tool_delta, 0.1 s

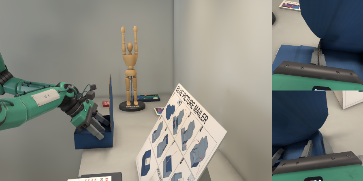R -148 439 1077, 62 77 13, -2 18 -98, 36. L -145 473 1280, 77 64 1, 1 0 -100, 2. Base. Camera 1266, -1 25 97, 100 3 0

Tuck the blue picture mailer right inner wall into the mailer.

R488503524488493483499 L491500508500501499498 B500500500
